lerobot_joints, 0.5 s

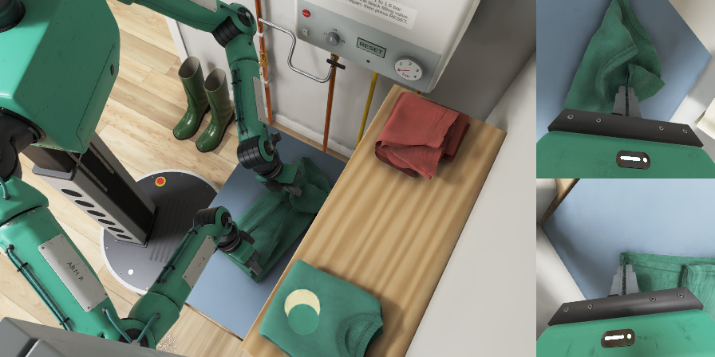R joints 63 40 -113 109 21 -77 32, 511 -229 935, 49 -25 -84, -74 38 -55, 3. L joints 43 19 -80 92 17 -73 -21, 575 5 941, 50 -6 -86, 85 -13 51, 3. Torso joints 888. Base. Camera 671 -475 2142, -14 38 -91, 98 21 -6
{"right_j1.pos": 63.0, "right_j2.pos": 39.9, "right_j3.pos": -113.2, "right_j4.pos": 108.8, "right_j5.pos": 21.2, "right_j6.pos": -76.8, "right_j7.pos": 31.9, "right_grip.pos": 3, "left_j1.pos": 43.0, "left_j2.pos": 19.0, "left_j3.pos": -80.1, "left_j4.pos": 92.2, "left_j5.pos": 16.9, "left_j6.pos": -72.8, "left_j7.pos": -21.4, "left_grip.pos": 3, "t1.pos": 888.3, "forward.pos": 0.0, "left.pos": 0.0, "turn_left.pos": 0.0}

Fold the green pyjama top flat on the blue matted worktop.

{"right_j1.pos": 63.0, "right_j2.pos": 39.8, "right_j3.pos": -113.1, "right_j4.pos": 108.7, "right_j5.pos": 21.3, "right_j6.pos": -76.8, "right_j7.pos": 31.8, "right_grip.pos": 1, "left_j1.pos": 40.0, "left_j2.pos": 16.0, "left_j3.pos": -79.4, "left_j4.pos": 93.7, "left_j5.pos": 10.4, "left_j6.pos": -81.5, "left_j7.pos": -10.5, "left_grip.pos": 0, "t1.pos": 888.7, "forward.pos": 0.0, "left.pos": 0.0, "turn_left.pos": 0.0}
